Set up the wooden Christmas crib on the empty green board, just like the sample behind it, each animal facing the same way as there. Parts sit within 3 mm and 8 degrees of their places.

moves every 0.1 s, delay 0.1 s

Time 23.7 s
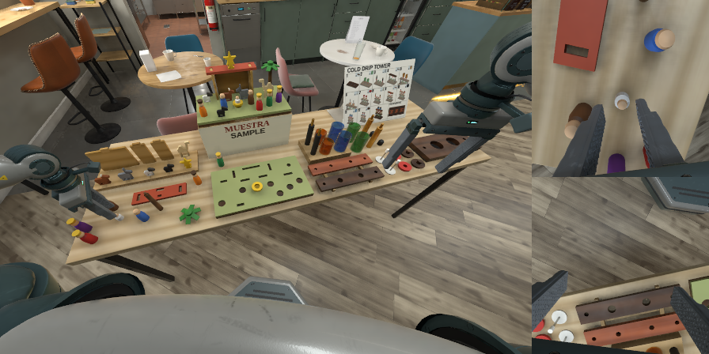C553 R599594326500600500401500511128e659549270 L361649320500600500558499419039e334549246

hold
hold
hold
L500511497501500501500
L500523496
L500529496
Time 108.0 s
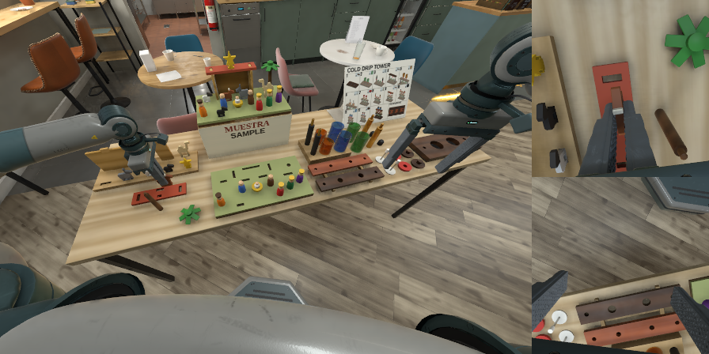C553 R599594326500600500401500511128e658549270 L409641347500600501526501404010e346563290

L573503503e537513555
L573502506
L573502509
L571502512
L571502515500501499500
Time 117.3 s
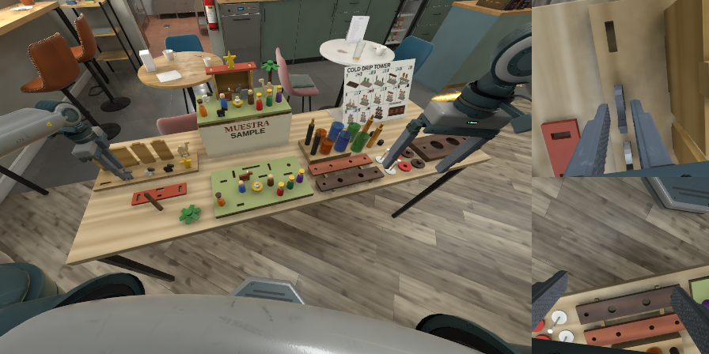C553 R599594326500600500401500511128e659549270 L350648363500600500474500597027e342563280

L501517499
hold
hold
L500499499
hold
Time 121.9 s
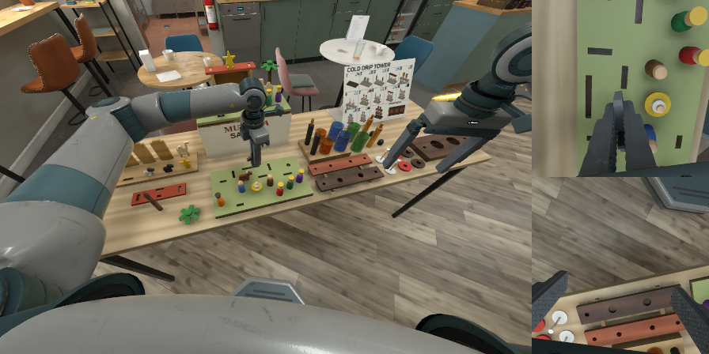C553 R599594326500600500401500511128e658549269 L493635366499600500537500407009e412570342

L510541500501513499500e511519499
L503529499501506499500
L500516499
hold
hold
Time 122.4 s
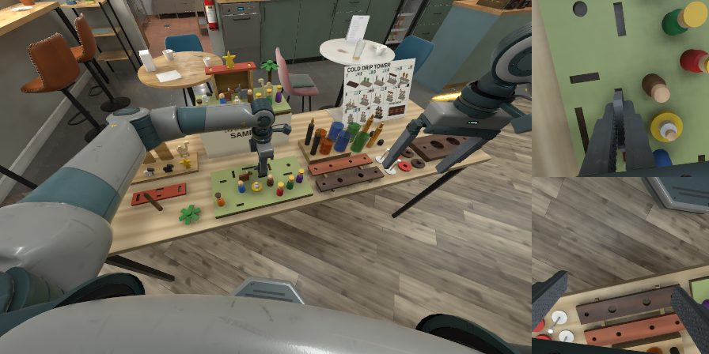C553 R599594326500600500401500511128e658549269 L497647366500600500525500403009e415576342

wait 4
L498500499
hold
hold
L498499499
hold
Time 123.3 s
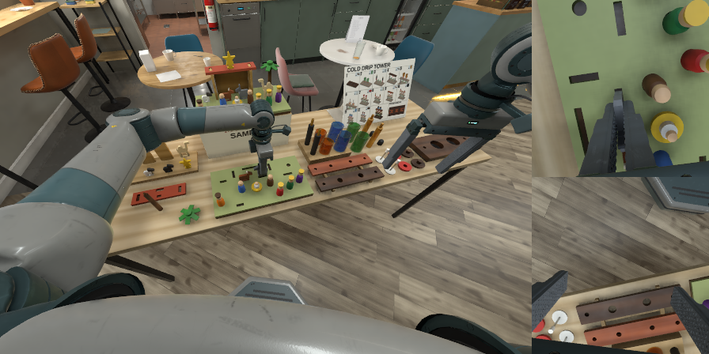C553 R599594326500600500401500511128e658549269 L496648366500600500525500403009e414576342

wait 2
L499500499
L500503500
L500505500
L500506499
L500505499
L499505499
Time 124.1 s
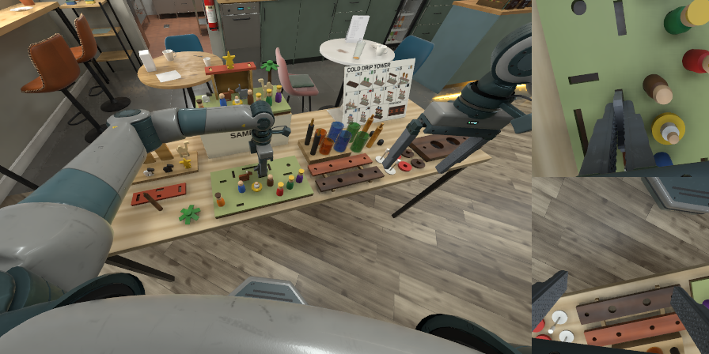C553 R599595326500600500401500511128e658549269 L496649366500600500525500403009e415577342

L499505499
L499505499
L499505499
L499505499
L499504499
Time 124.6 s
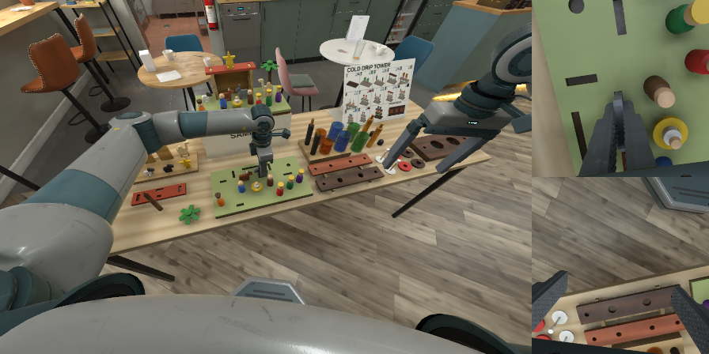C553 R599594326500600500401500511128e658549269 L496652366500600500525500403009e415578341

hold
hold
hold
L499500500500500500514
L499500500500500500512
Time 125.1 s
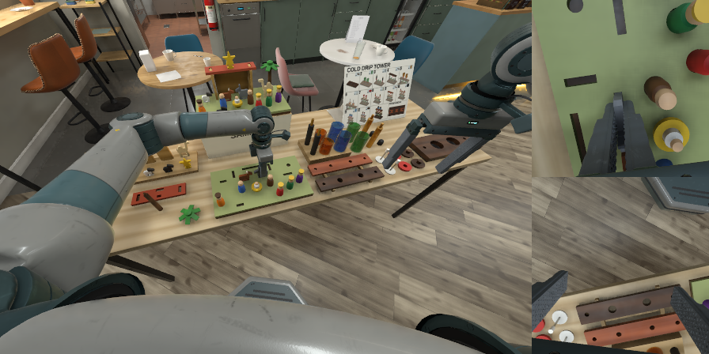C553 R599594326500600500401500511128e658549269 L496653366500600500525500403020e415579341

hold
L500499499
L500497499
L500486499
L499471499
L498453499
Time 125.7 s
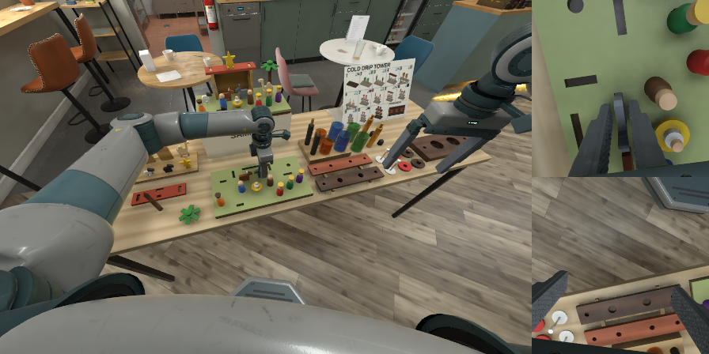C553 R599595326500600500401500511128e658549269 L496651366500600500525500403021e415577342

L494442499
L481442499
L464449500
L447466501
L437482501499500500506
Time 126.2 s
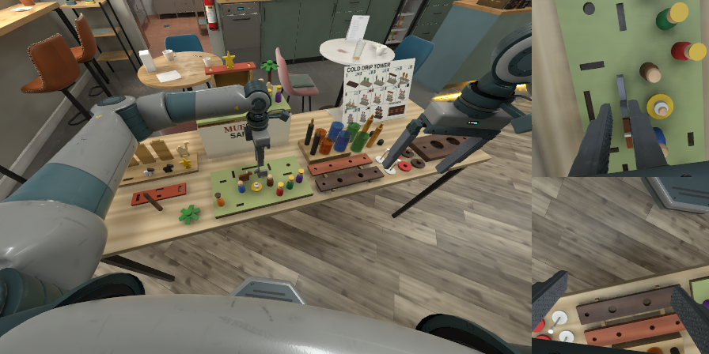C553 R598595326500600500401500511128e658549269 L490630366500600500525500403021e406566341

L431496501
L429503501
L429507501
L429508501
L429508500
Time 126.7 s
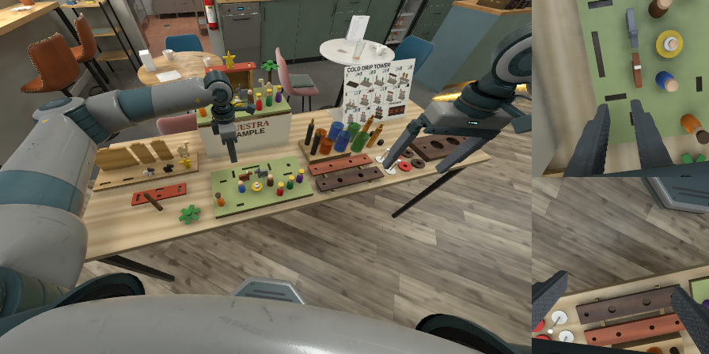C553 R599594326500600500401500511128e658549269 L463629367500600500525500403027e383565330

L429507501
L429507501e455496464
L429508501e459496464
L428508501e461495463
L429508501
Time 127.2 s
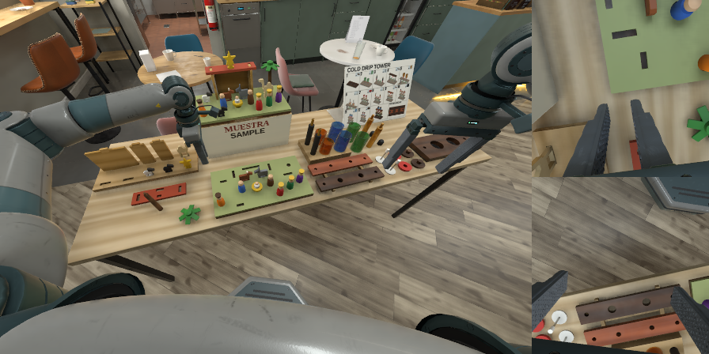C553 R599594326500600500401500511128e658549269 L434632368500600500525499403027e364564315

L429507501
L429507501
L429507501
L429508500
L429508501
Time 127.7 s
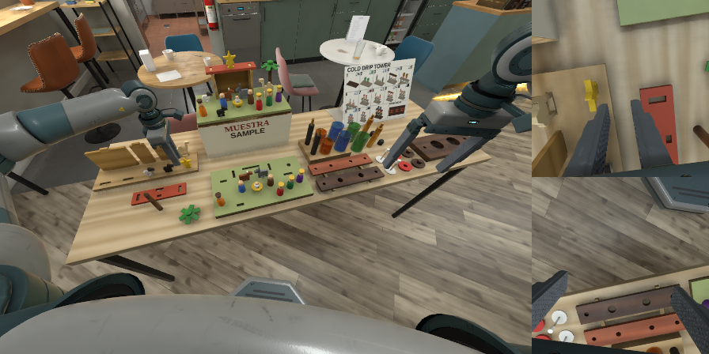C553 R599594326500600500401500511128e658549270 L405636369500600499525499403027e352563300

L430508501
L433509501
L439510500501500501500
L452511500e493497488
L465512500
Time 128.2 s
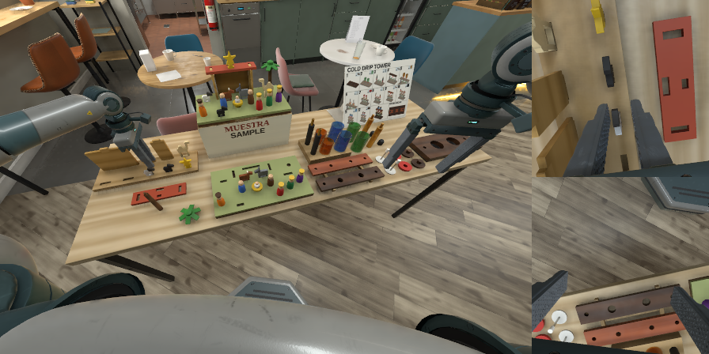C553 R599594326500600500401500511128e659549270 L379640370501600499525499403027e346562291

L480509500
hold
hold
hold
hold
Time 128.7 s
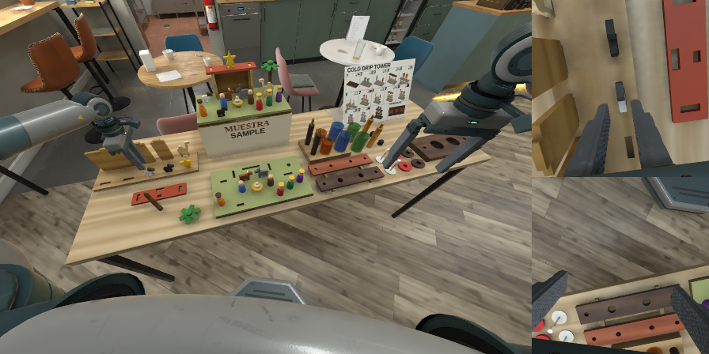C553 R599594326500600500401500511128e659549270 L371643370500600500525500403027e346562290

hold
hold
L501498499
L502498499
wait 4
L500508499
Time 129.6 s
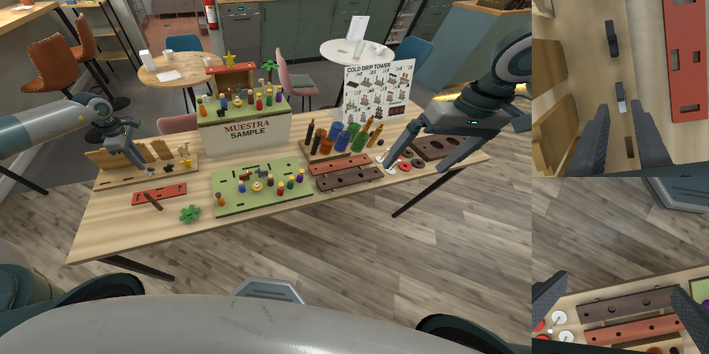C553 R599594326500600500401500511128e659549270 L372643370500600500525500403027e346562290

L500518498
L500527497
L500529498
L500526499
L500521499
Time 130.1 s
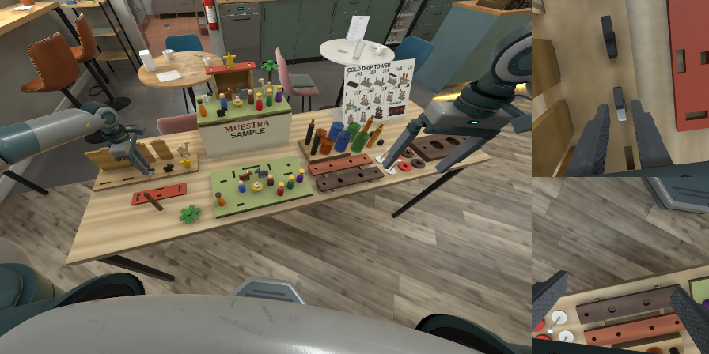C553 R599594326500600500401500511128e659549270 L372652369500600500525500403027e347565290

L500512499
L500506499
L500501499
hold
hold
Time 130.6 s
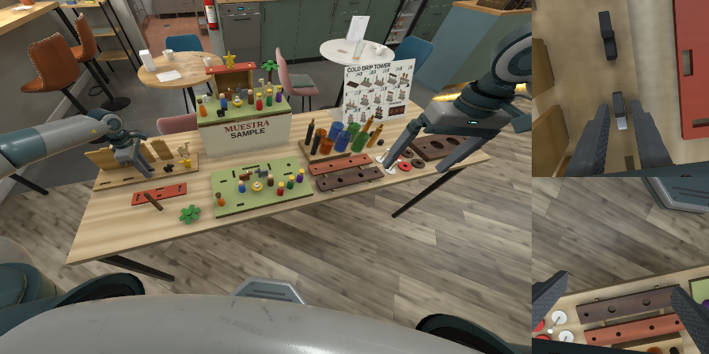C553 R599594326500600500401500511128e659549270 L372656369500600500525500403027e347566291

L500499499500500500473
hold
hold
hold
L501496499
L501485499
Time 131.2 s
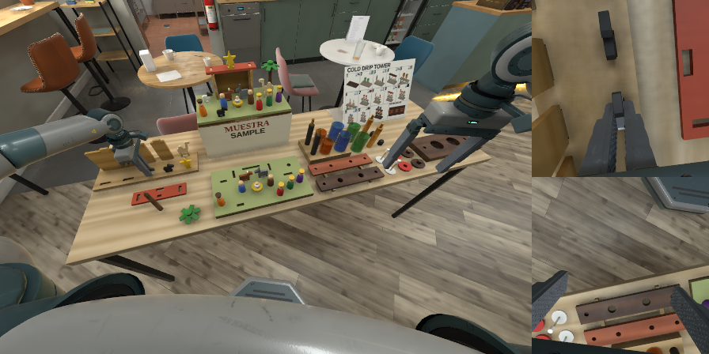C553 R599594326500600500401500511128e659549270 L372656369500600500525500403010e347566291

L504473497
L516463491
L531461482
L545469475
L554481469
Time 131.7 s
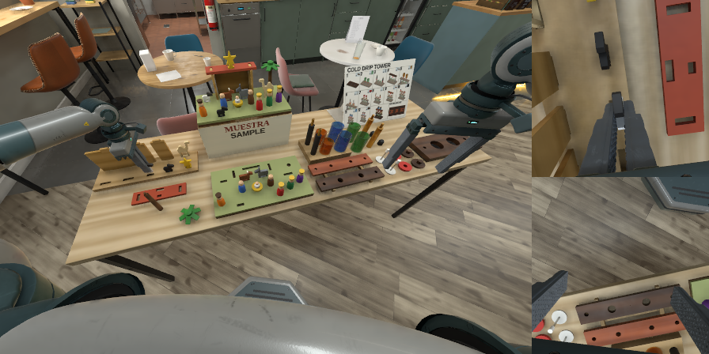C553 R599594326500600500401500511128e659549270 L380644365499600501525501403010e345562288

L559492466
L562498466e504501508
L564502468
L565503471
L567503477
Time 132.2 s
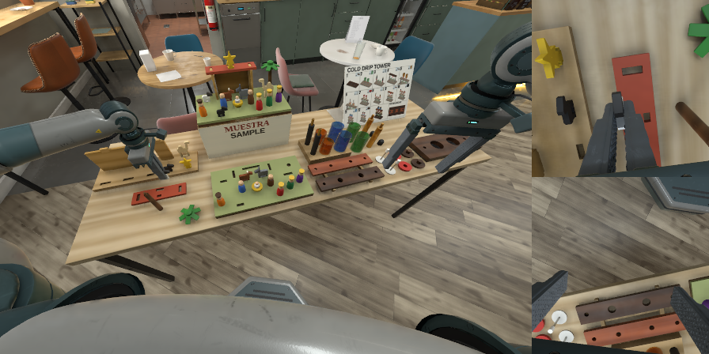C553 R599594326500600500401500511128e658549270 L404642353499600500525501403010e347563291

L569503483
L570503493
L570503501e537513549
L569503511
L566503519500500499500
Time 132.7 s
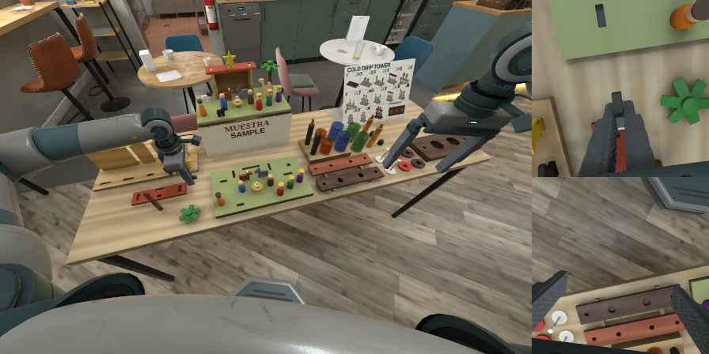C553 R599594326500600500401500511128e658549270 L432644350499600500525500403010e359569308

L562505522
L556507522
L543510517
L530512512
L516510506
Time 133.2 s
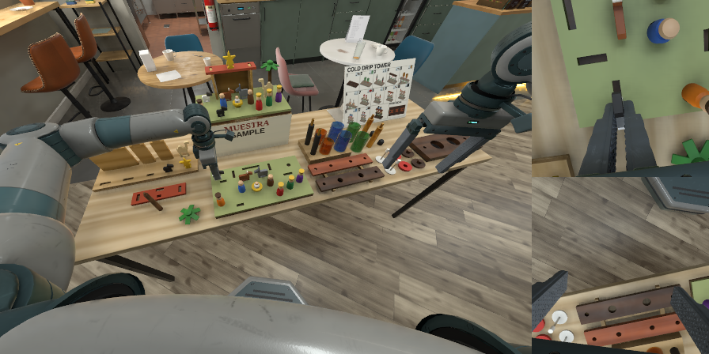C553 R599594326500600500401500511128e658549269 L453647358500600499525499403010e375574323

hold
hold
hold
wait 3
L498499499
hold
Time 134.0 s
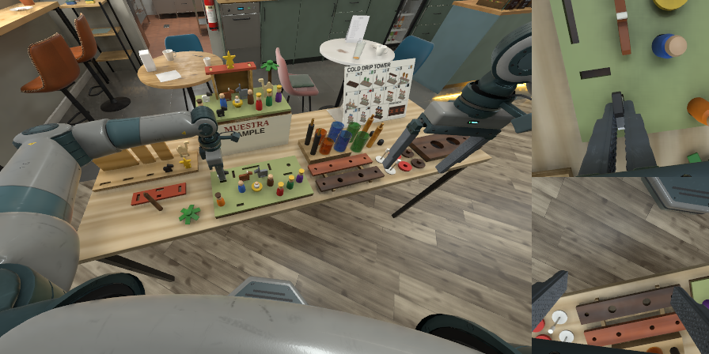C553 R599594326500600500401500511128e658549269 L455649359500600500525500403010e377575324

hold
hold
L500500499
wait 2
L500500499
L500503499
L500505499
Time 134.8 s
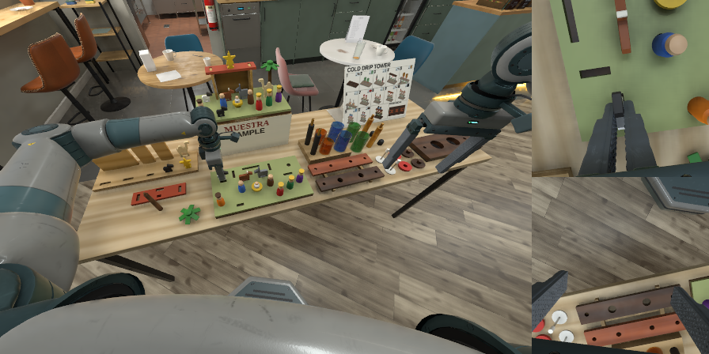C553 R599594326500600500401500511128e658549269 L454649359500600500525500403010e377575324

L500506499500500501500
L500506499
L500505499
L499505499
L499505499
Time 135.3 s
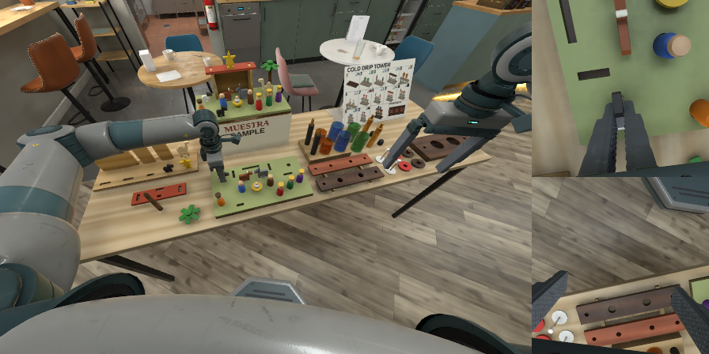C553 R599594326500600500401500511128e658549269 L455652359499600500525500403010e378576324

L499505499
L499507499
L499506499
hold
hold
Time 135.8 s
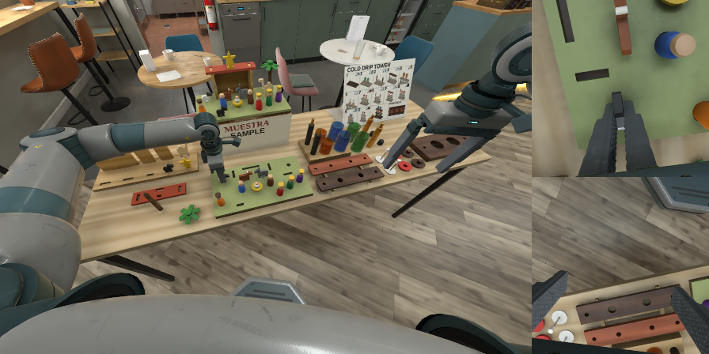C553 R599594326500600500401500511128e658549269 L454654359499600500525500403010e378577324

hold
L500501499500500500514
L500501499500500500511
hold
hold
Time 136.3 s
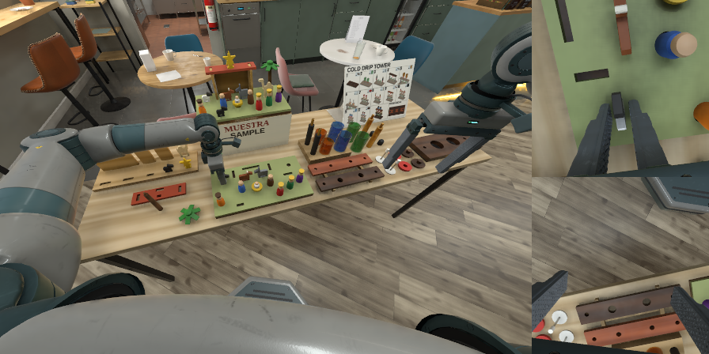C553 R599594326500600500401500511128e658549269 L454655359499600500525500403021e378578324

L500494499
L500482499
L498468500
L496452500
L487446500e488470498
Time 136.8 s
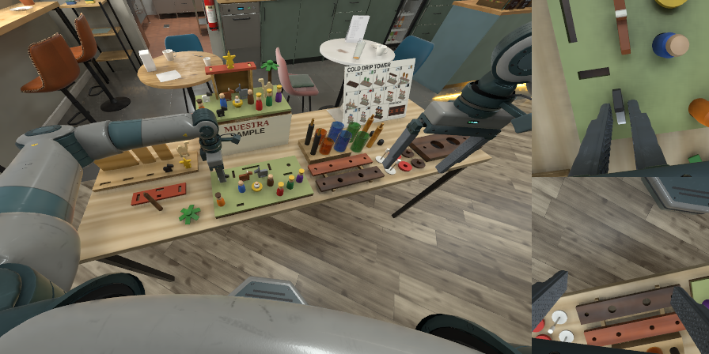C553 R599594326500600500401500511128e658549269 L454647359499600500526500403021e377574324

L472451499
L456464500
L443481500
L436495502500500499506
L433504505
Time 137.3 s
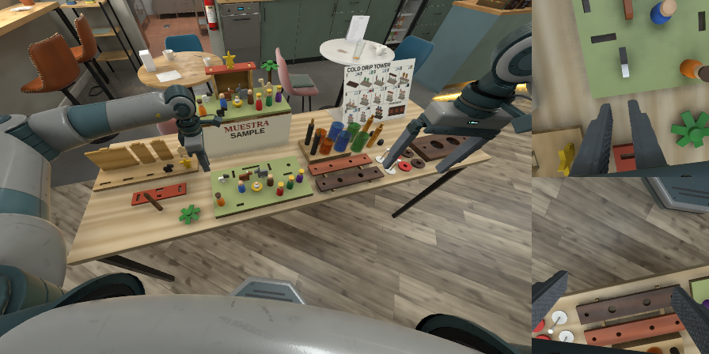C553 R599594326500600500401500511128e658549269 L437634360500600500525500403021e365565315

L433508509
L434508513
L435508518
L436508522e486495482
L439509524
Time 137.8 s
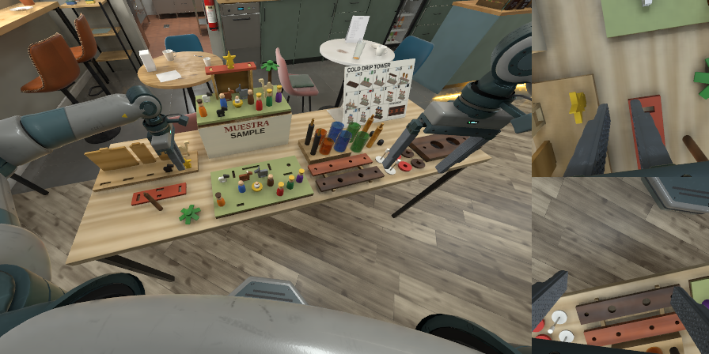C553 R599594326500600500401500511128e658549270 L411637366501600500525500403027e354564302

L443510524
L451511522
L462513517
L475512511
L487508505
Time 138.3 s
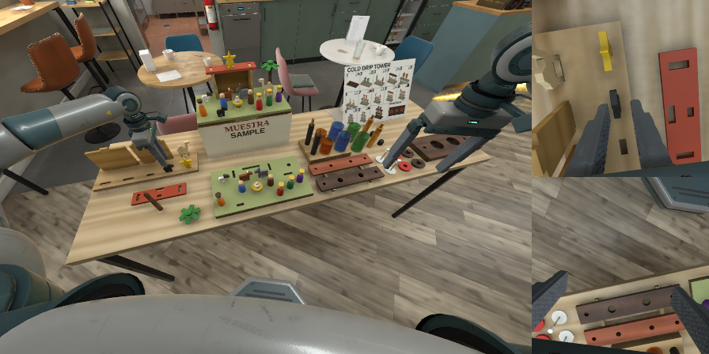C553 R599594326500600500401500511128e659549270 L392642374501600500525499403027e352564299

hold
L498500500
hold
hold
L500508499500499500500
L500517498
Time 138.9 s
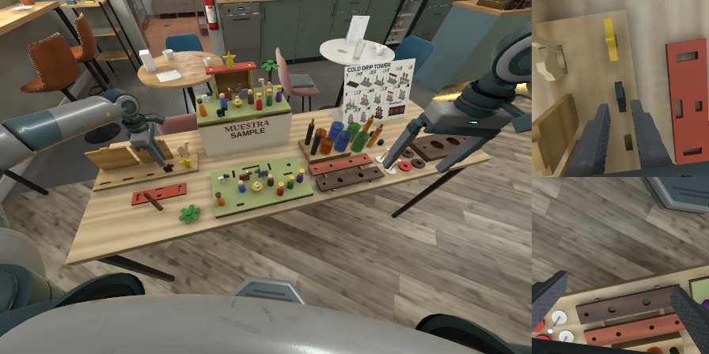C553 R599594326500600500401500511128e658549270 L391643375500600500526500403027e352565299

L500526498
L500529498
L501525499
L500520498
L500512499
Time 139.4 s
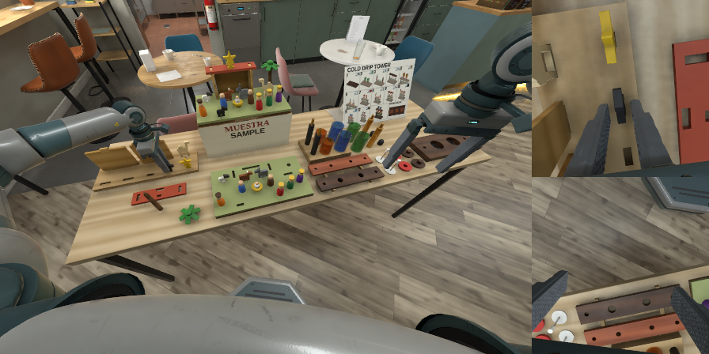C553 R599594326500600500401500511128e658549270 L391654374500600500526500403027e353569300

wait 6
L501498499
hold
L501498500
hold
hold
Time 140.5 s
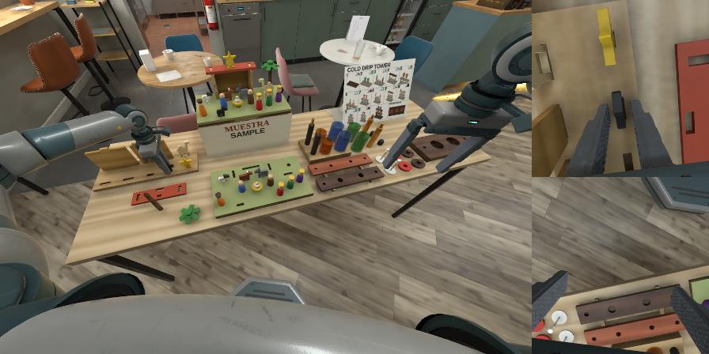C553 R599594326500600500401500511128e658549270 L391655374500600500526500403027e353569300

L501499499500499501473
hold
hold
L500499499500500500500
L500492499
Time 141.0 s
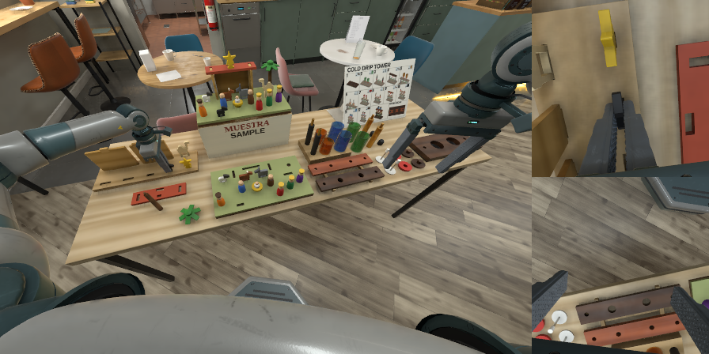C553 R599594326500600500401500511128e658549270 L391655374500600500527500404010e353569300

L500479499
L506464499
L515451498
L531452498e506484512
L548464498
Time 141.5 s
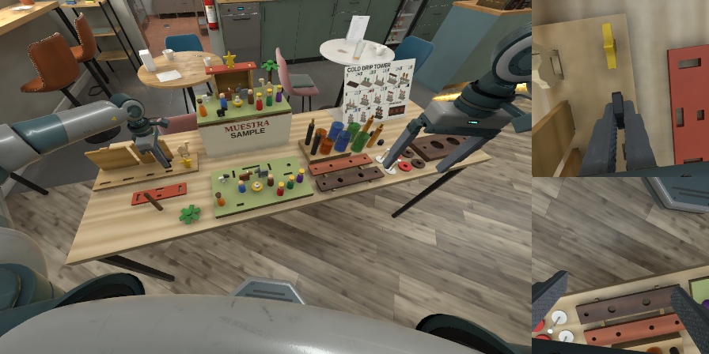C553 R599594326500600500401500511128e659549270 L395642374500600500527501404010e353565301

L561480496
L568494492
L569500486
L567503479
L565504472
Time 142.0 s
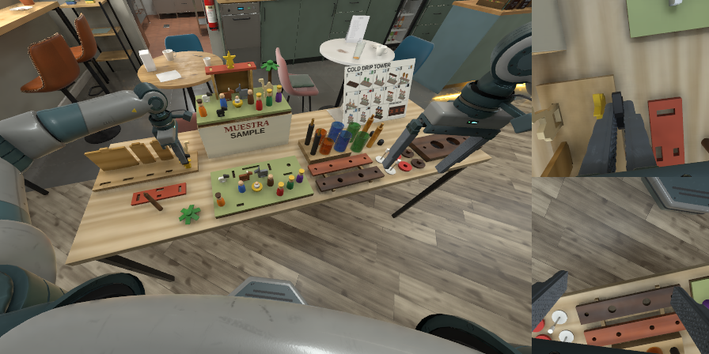C553 R599594326500600500401500511128e658549269 L421638371499600500527500404010e361566311

L563504466
L561504461e521508520
L558504458e522507520
L556504456
L556504454499501499500
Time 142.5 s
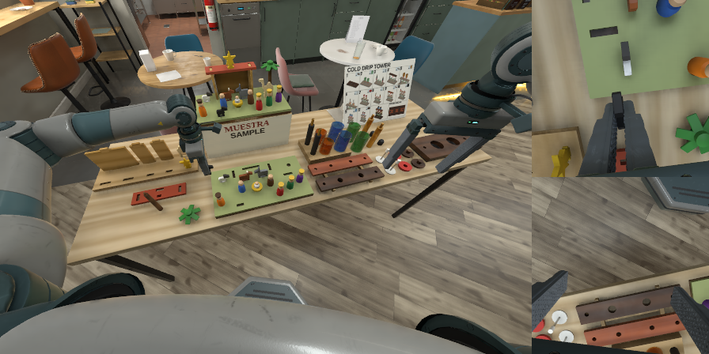C553 R599594326500600500401500511128e658549270 L445640356499600501527501404010e369569319

L555505453
L554505453
L552507454
L549510456
L541514463
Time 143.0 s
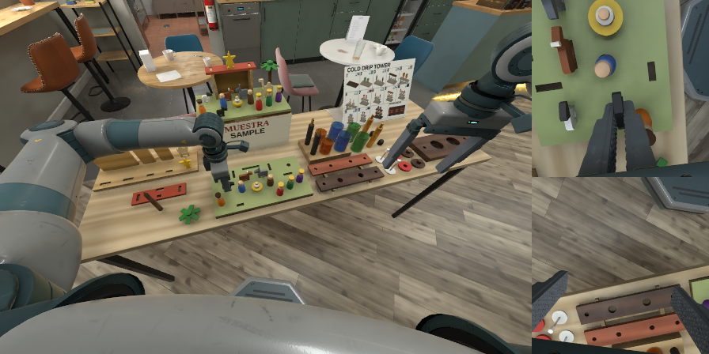C553 R599594326500600500401500511128e658549270 L467643338500600500526500403010e383576328

L529517474
L517516485
L507511492
hold
hold
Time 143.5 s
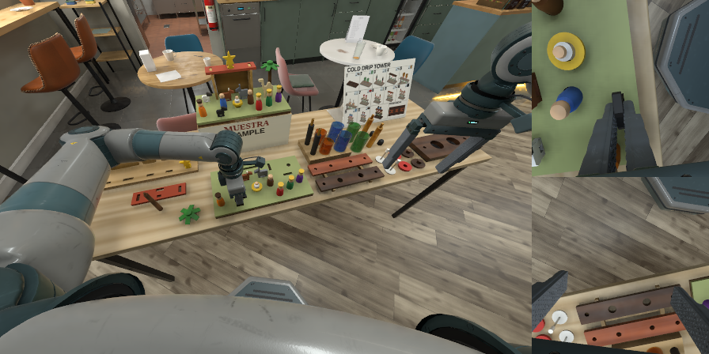C553 R599594326500600500401500511128e658549269 L475649331500600500526500403010e390581331

hold
hold
hold
hold
L498500499
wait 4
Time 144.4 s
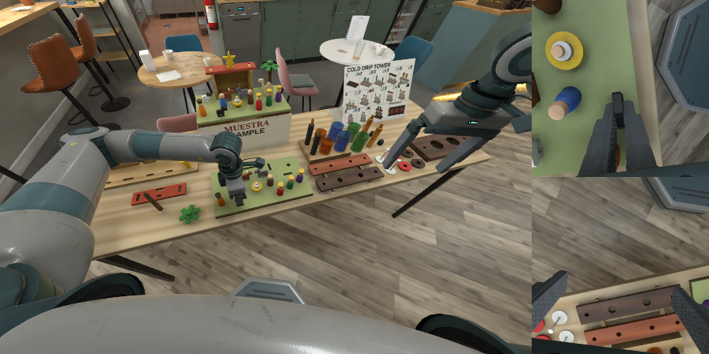C553 R599594326500600500401500511128e658549270 L475649331500600500526500403010e390582331

L499501499
L500503499501500500500
L500505499
L500505499
L499505500
L499505500
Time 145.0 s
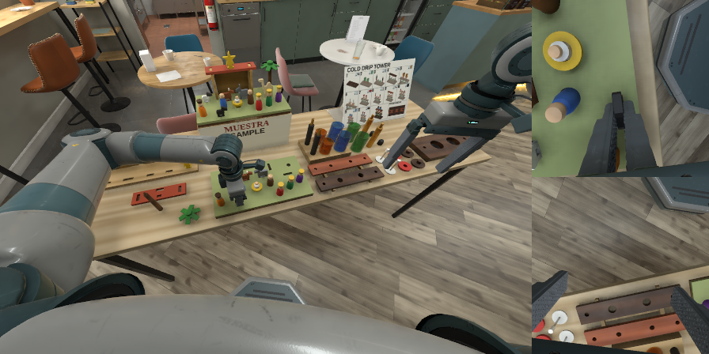C553 R599594326500600500401500511128e658549270 L475651331500600500526500403010e390583330

L499506499
L499506499
L500506499500501499500
L500505499
L499505499
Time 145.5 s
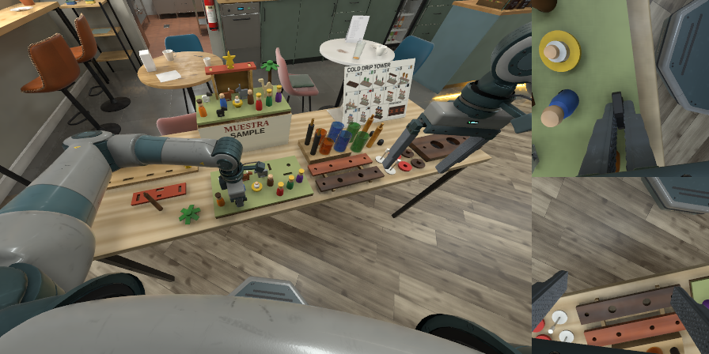C553 R599594326500600500401500511128e658549270 L475653331500600500525500403010e390584330

Le500499500
hold
hold
hold
L499499499
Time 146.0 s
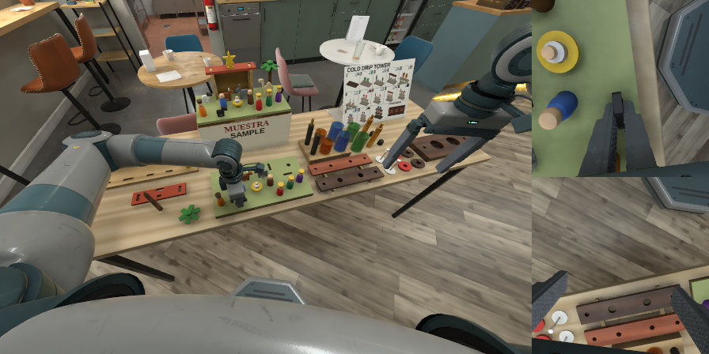C553 R599594326500600500401500511128e658549270 L475654331501600500525500403010e390584330

hold
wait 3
L499500499500500500514
L500500499500500500511
hold
L500499500
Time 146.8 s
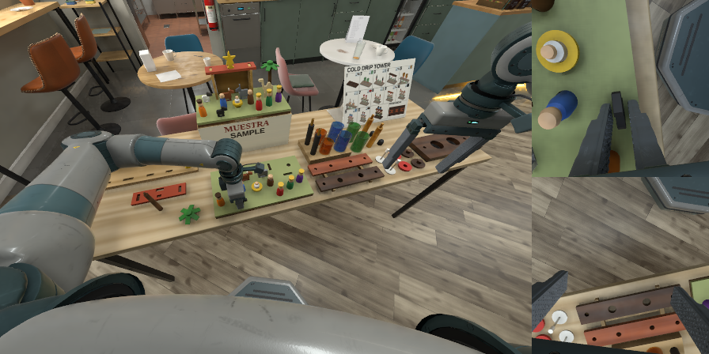C553 R599594326500600500401500511128e658549270 L475654331501600500525500403021e390584330

L499493500
L499481500
L499465500500499500500
L497450501500497500500
L493445505500489500500
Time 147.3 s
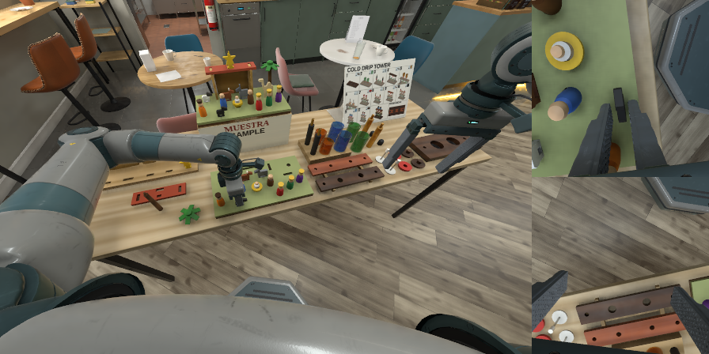C553 R599594326500600500401500511128e658549269 L475645331501600500526500403021e389579331

L485449513500477500500
L477461519500466500500
L471473525500460500500e478480490
L466483529499457500506
L464490532499456500500
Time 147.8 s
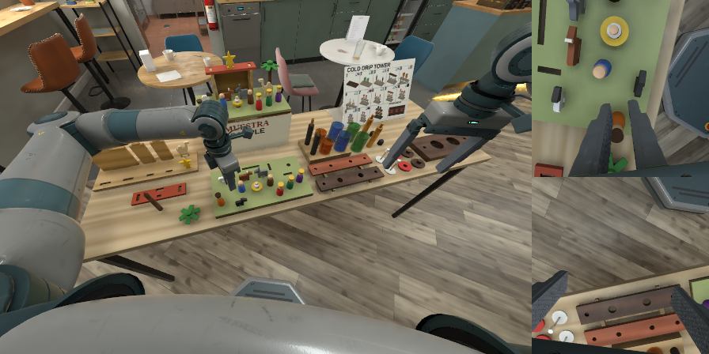C553 R599594326500600500401500511128e658549270 L466630339500600501565500424026e382569329

L463495533500456500500
L463498533500456501500
L463499533500456501500
L463499533500456501500
L463499533501456500500
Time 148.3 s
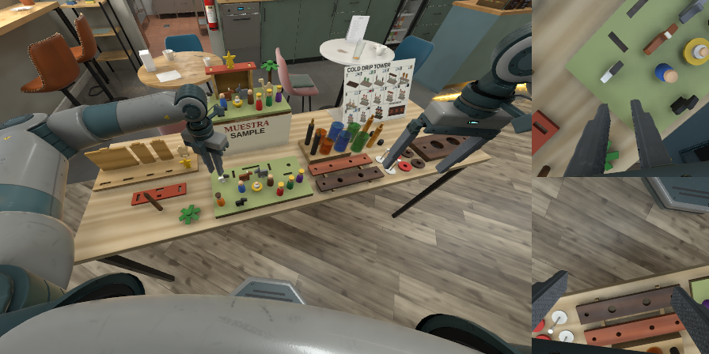C553 R599594326500600500401500511128e658549269 L452629353500600499597500476027e373568322

L463500532501456500500
L463500532501456500500
L463500532500456500500
L464500533500456500500e493497494
L464500533500456501500e495496496
